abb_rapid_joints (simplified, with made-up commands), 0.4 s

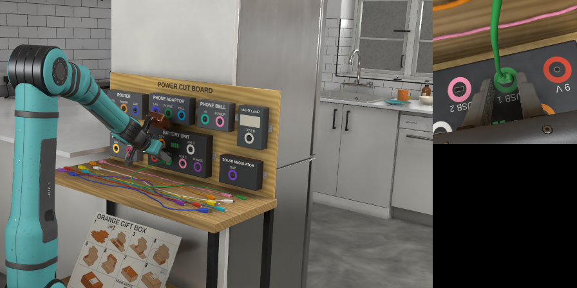R joints -30 0 119 -68 19 80, 719 305 76, 81 12 -57, -14 99 0, 30. Camera -525 -1260 545, 68 70 -20, 72 -69 4
MoveAbsJ [-30.3,0.3,118.9,-68.2,19.5,79.8], v10, fine, tool0;
g_MoveTo 30.1;

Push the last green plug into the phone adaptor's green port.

MoveAbsJ [-31.2,-4.7,118.7,-60.0,26.5,75.2], v150, fine, tool0;
